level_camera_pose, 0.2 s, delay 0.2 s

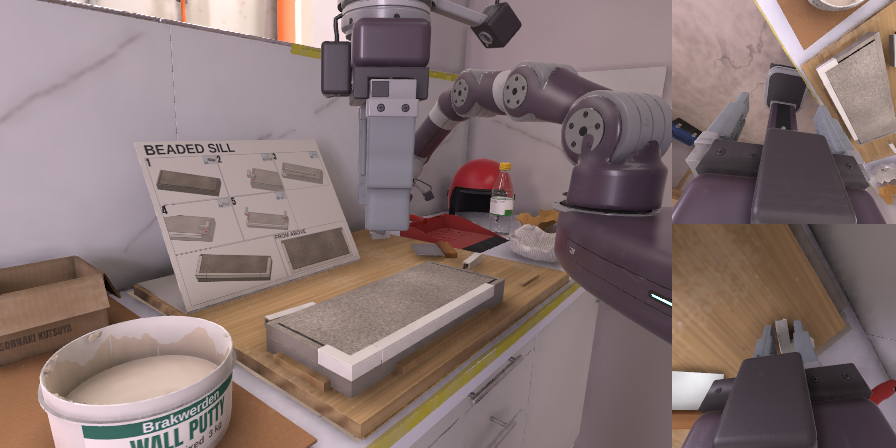R 117 260 1154, -41 91 8, -32 -23 92, 28. L 35 55 339, 0 100 0, 0 0 100, 94. Base. Camera 312, 0 22 98, 100 -1 0
R529565538459591508468477592028 L509514335500600500500500600094 B500500500

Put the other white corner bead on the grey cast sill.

R529567538459591509469476592028
